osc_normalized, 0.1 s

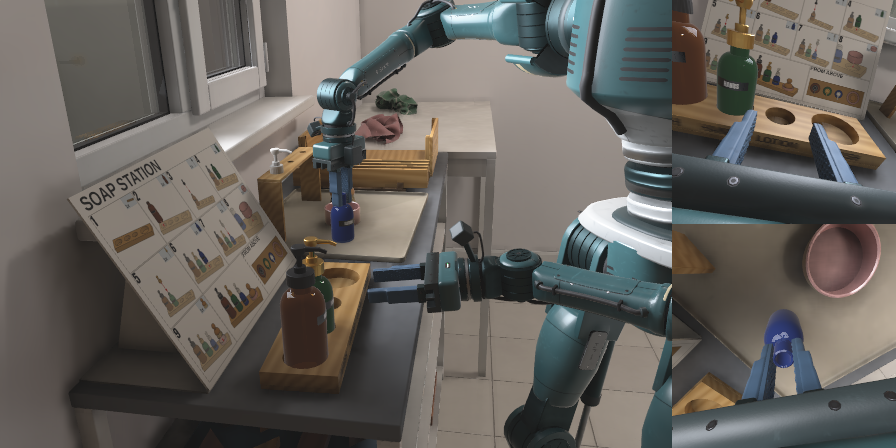R 344 -454 934, 0 1 -100, -87 -49 0, 19. L 413 -119 902, 86 -50 -12, -50 -86 1, 58. Base. Camera 749 650 1315, -31 -88 -35, -94 35 -5

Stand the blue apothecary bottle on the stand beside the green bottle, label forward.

[0.006, 0.013, 0.055, 0.001, -0.003, 0.007, 1.00, 0.000, 0.000, 0.000, 0.000, 0.000, 0.000, -0.06, 0.000, 0.000, 0.000]
